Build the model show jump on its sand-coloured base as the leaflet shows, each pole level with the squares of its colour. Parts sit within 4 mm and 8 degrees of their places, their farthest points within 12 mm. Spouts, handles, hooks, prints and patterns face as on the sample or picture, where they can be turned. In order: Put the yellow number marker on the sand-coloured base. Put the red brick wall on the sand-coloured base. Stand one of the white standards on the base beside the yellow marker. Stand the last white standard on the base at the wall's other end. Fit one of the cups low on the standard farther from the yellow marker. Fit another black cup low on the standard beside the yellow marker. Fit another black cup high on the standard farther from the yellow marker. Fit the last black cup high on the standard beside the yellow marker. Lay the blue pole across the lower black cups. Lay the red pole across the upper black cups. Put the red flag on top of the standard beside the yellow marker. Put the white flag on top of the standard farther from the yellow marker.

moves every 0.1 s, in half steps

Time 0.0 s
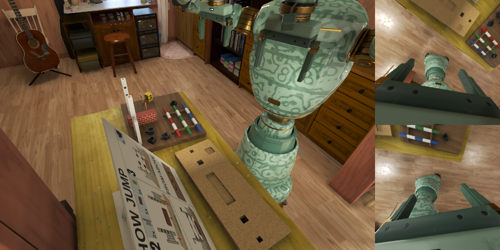C540 R529569461499600499427500568110e497542520 L564564382500600500427500568110e634519365

hold
L501500502 B501497496
B503490485
R499500503 B505479469
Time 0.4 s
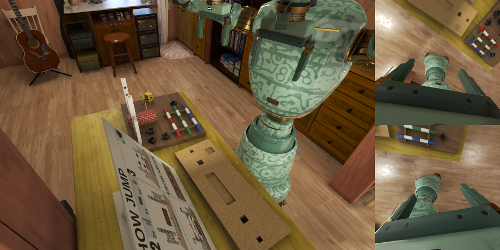C540 R527569465499600500429500570110e496542523 L560564385499600501429499570110e631519366

B507469454
L494498507 B508461442
B509455432
B510451427
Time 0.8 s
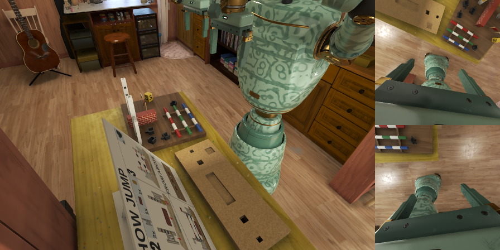C540 R511569493499600500442500582110e492542552 L529564409500600500442500582110e599519376

B510450426
B510452429
B509456434
B508462444
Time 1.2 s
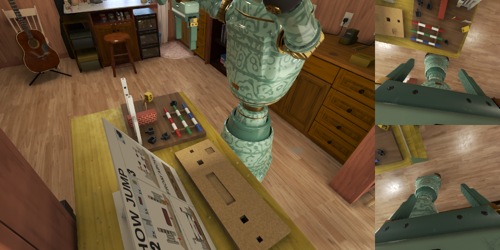C540 R499569529499600499460500592110e492542591 L499564442500600500460500592110e561519396

B507470455
B505480469
B502490485
hold
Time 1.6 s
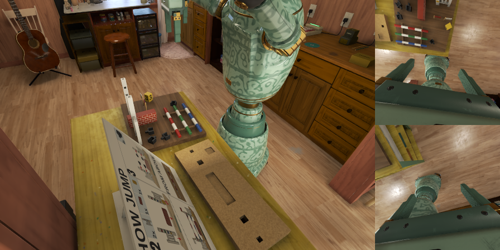C540 R496569543499600499467500594110e496542609 L490564457500600500467500594110e545519408

hold
hold
hold
hold
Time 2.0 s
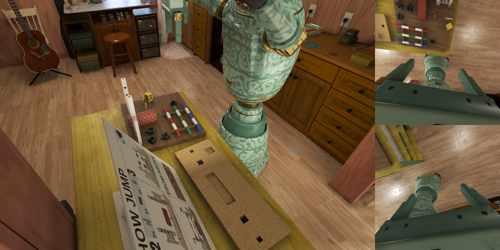C540 R496569542499600500467500594110e495542608 L491564456500600500467500594110e545519408

hold
hold
hold
hold
L489504500500498500460
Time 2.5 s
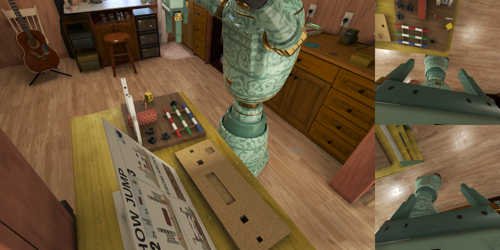C540 R497569542499600500467500594110e495542609 L491564456500600500467500594110e545519408

L475514497500494500460
L460536497500488500460
L452556499500480500476
L449576497500470500500
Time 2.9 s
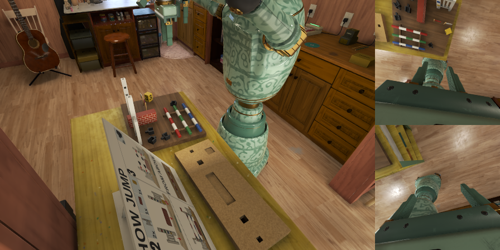C540 R497569542499600500467500594110e495542609 L483571455501600500459500591046e540523411

L451590497501460502500
L453600496499456503500
L453602496499454503500
L452600499500454500500
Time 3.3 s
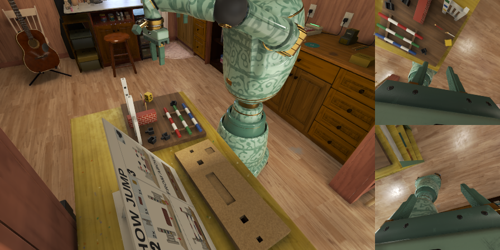C540 R497569542499600500467500594110e495542608 L474588455500600500437500578046e533532413

L449596497500456500500
L445590497501464502500
L445578497499472503500
L461560499499482503500
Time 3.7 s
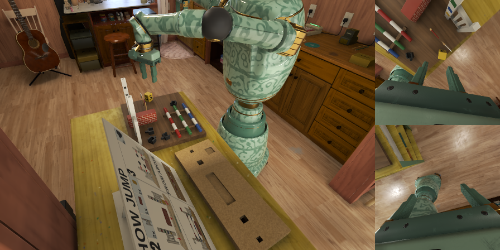C540 R497569542499600500467500594110e495542608 L462610454501600500416501555046e525544420

L478544500
L493524499501496502500
hold
hold
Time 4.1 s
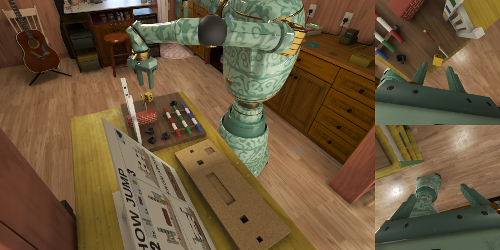C540 R497569542499600500467500594110e495542609 L459616454500600500414500551046e523549422

hold
L500498500
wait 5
L503498501
hold
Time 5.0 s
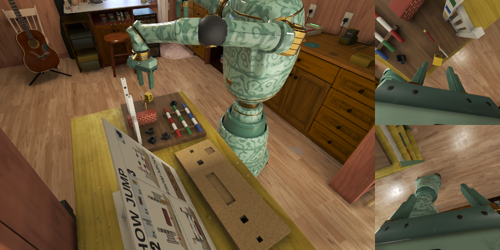C540 R497569542499600500467500594110e495542609 L459616454500600500414500551046e523548422

hold
hold
L501510502498500501500
L502524506
L502540506496498502500
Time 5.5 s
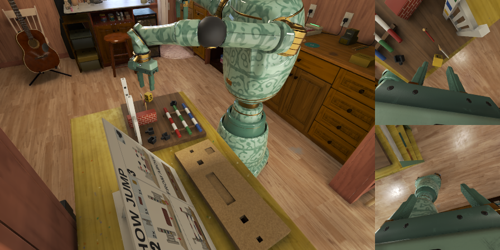C540 R497569542499600500467500594110e495542609 L459619455500600499414500551046e523549422

L501548502496498502500
L500546500
L500538500
L502528499
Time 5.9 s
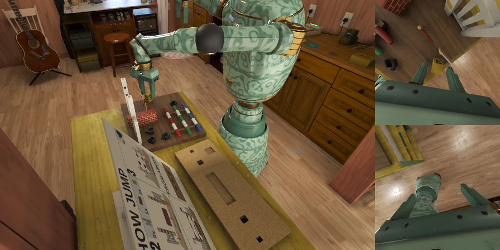C540 R497569542499600500467500594110e495542609 L459628455499600498414501550046e522555423

L502520499
hold
L500502500
hold
L500498500500500500460
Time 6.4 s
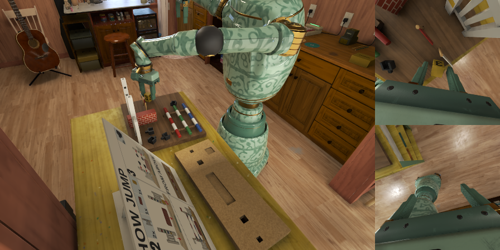C540 R497569542499600500467500594110e495542609 L459630455499600498414501550046e522556423

L502498499500500500460
L503498501500500500463
hold
L500500500
hold
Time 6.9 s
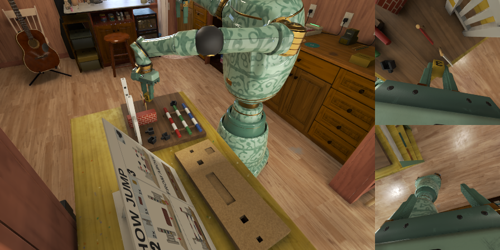C540 R497569542499600500467500594110e495542609 L459630455499600498414501550024e522556423

hold
L502484499
L505470496
L518462480500502500500
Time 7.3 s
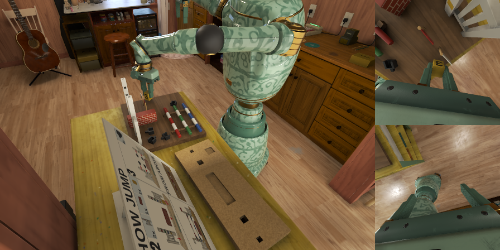C540 R496569542499600500467500594110e495542609 L459628455499600498414500550024e522554422

L536462461500506500500
L551462440500510500500
L563466424502512499500e554462417
L569476417501514497500e564470415
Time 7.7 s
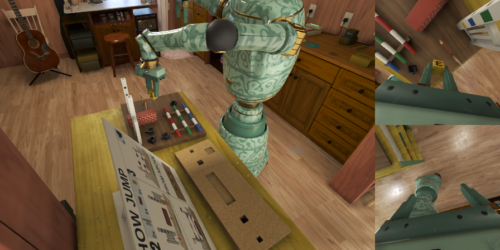C540 R497569542499600500467500594110e495542609 L467621445498600498416500555024e530547408

L574482413501518497500
L574490413499520498500
L573494411499520498500
L573500411501520497500
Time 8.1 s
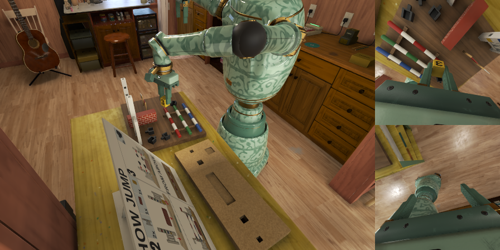C540 R497569542499600500467500594110e495542609 L483618425498600498425500566024e546545391

L573502411501520497500
L575502410501520497500
L575504410499520498500
L574504413499520498500
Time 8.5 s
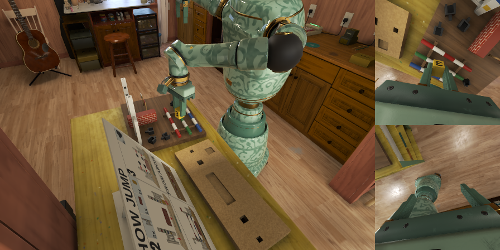C540 R497569542499600500467500594110e495542609 L498618406499600499435500576024e565549378

L573504411499518498500
L571504412502516499500
L571506412502516499500
L568510419499514498500
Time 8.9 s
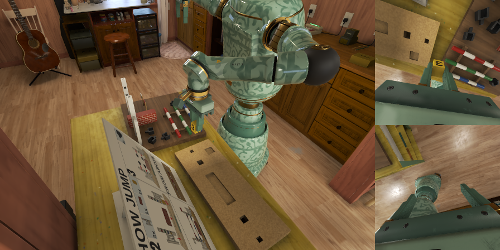C540 R497569542499600500467500594110e495542609 L513619388499600501446499584024e585554372

L559516430497510499500
L542522450499506498500
L524526470
L510518487
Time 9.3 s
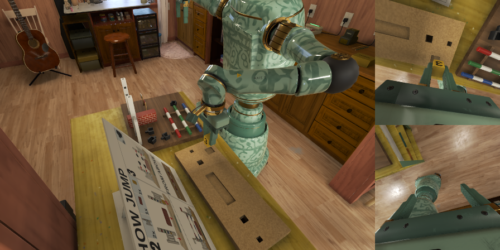C540 R497569542499600500467500594110e495542609 L523623376500600501450500587024e595558371

hold
hold
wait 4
L502500499
L502506499
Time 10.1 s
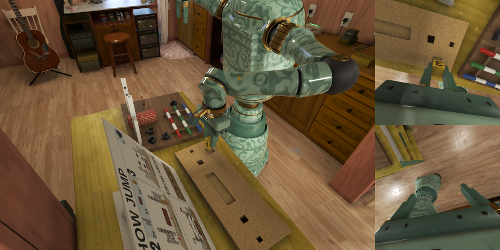C540 R497569542499600500467500594110e495542608 L523624376500600500450500587024e595559371

L502510499499500498500
L502512499501500497500
L502510499501500497500
L503510501501500497500
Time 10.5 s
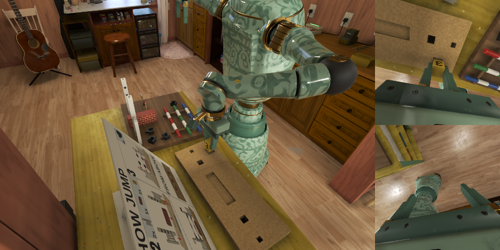C540 R497569542499600500467500594110e495542608 L523627376502600501450500587024e594559371

L503510501
L502512499
L502512499
L500510500
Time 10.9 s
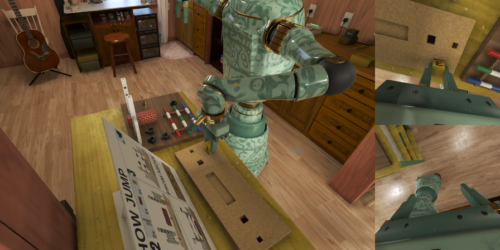C540 R497569542499600500467500594110e495542608 L524629376502600501450500587024e594560371

L500512500
L500516500
L500522500
L500526500
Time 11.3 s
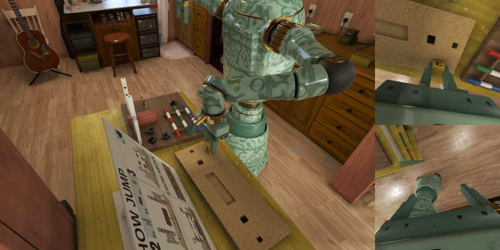C540 R497569542499600500467500594110e495542608 L524629376503600501450500587024e593560371

L499502498500500500500
L500502500
hold
hold
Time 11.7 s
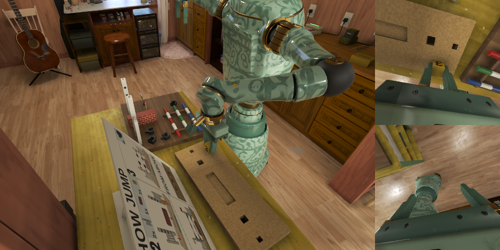C540 R496569542499600500467500594110e495542608 L523630375503600501450500587024e593560371

hold
hold
L503498501500500500515
hold
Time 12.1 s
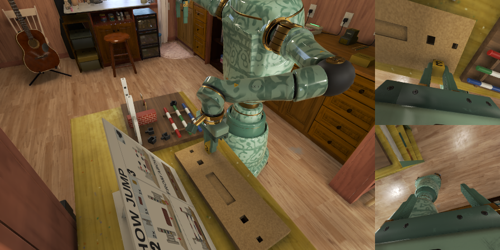C540 R497569542499600500467500594110e495542609 L523630376503600501450500587037e593560371

hold
hold
hold
hold
L500480500
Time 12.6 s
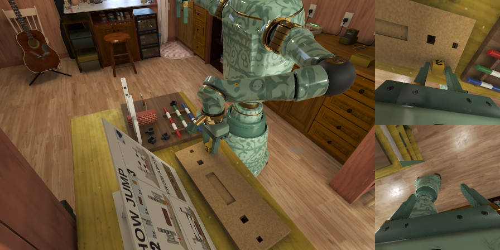C540 R497569542499600500467500594110e495542608 L524629376502600501450500587039e594560371

L498460501
L497448503
L490448508498500501500
L469462524497500503500
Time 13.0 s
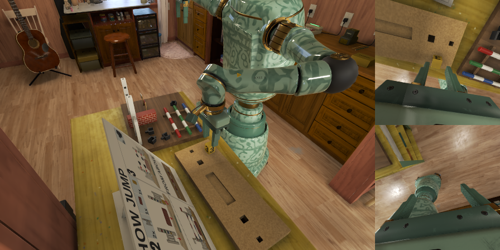C540 R497569542499600500467500594110e495542608 L523620376502600501450501587039e594558371

L447476544496502506508
L428484561495504509500
L416484570494504511500
L411484572493504514500e417474519
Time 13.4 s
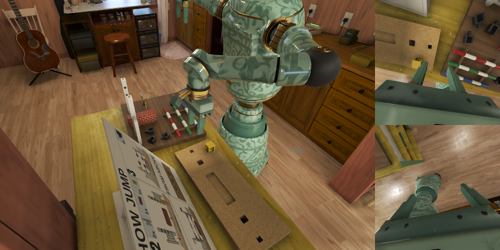C540 R497569542499600500467500594110e495542608 L508616388496600497452501588047e581554372

L412482574493506514500
L409480573491506515500
L409478573492504516500
L409480573494504516500
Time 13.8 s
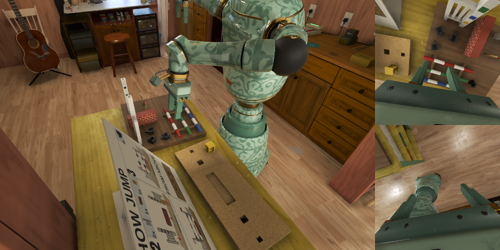C540 R497569542499600500467500594110e495542608 L489612403486599491455502589047e563549379

L413484571494504516500
L416494568495504513500
L425504559496504510500
L444514538
